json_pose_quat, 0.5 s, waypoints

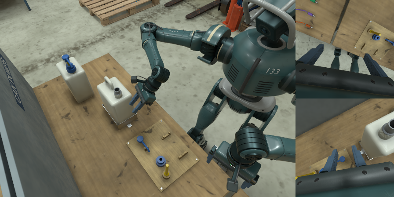R 481 -344 1001, 60 -29 -75, -45 -89 -1, 38. L 506 115 1081, 0 0 -100, 0 -100 0, 110. Base. Camera 798 79 1718, -43 -44 -78, -67 74 -5
{"right": {"position": [0.481, -0.344, 1.001], "rotation": [0.077, 0.909, -0.218, 0.346], "gripper": 0.038}, "left": {"position": [0.506, 0.115, 1.081], "rotation": [0.000, -1.000, 0.000, -0.001], "gripper": 0.110}, "base": [0.000, 0.000, 0.000]}

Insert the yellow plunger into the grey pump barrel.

{"right": {"position": [0.534, -0.158, 0.939], "rotation": [0.041, 0.953, -0.230, 0.193]}, "left": {"position": [0.506, 0.115, 1.080]}}
